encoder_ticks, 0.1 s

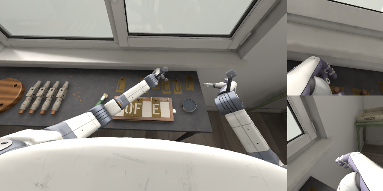R joints -9 41 -8 131 -11 -77 123, 498 -350 957, 74 20 -64, 26 -97 0, 96, tips 15 -12 123, 21 106 124, 4 106 125, -13 107 122, -28 104 102. L joints 32 1 -51 66 -4 -36 96, 644 -114 811, 24 -69 -68, -94 -33 1, 21, tips 15 -21 124, 15 -72 126, 6 -43 74, -10 -40 66, -21 -39 59. Torso joints 745. Base. Head 4 60. Camera 116 5 1439, 50 4 -87, 7 -100 0
1946,2516,1956,3541,1928,1175,3447,96,15,-12,123,21,106,124,4,106,125,-13,107,122,-28,104,102,2415,2057,1473,2803,2007,1637,3136,21,15,-21,124,15,-72,126,6,-43,74,-10,-40,66,-21,-39,59,745,0,0,2048,2094,2731

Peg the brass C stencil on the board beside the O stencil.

1947,2516,1956,3541,1929,1175,3447,96,15,-12,123,21,106,124,4,106,125,-13,107,122,-28,104,102,2415,2055,1472,2794,2003,1644,3140,19,15,-24,124,15,-69,126,6,-44,74,-10,-40,66,-21,-39,59,744,0,0,2048,2094,2731
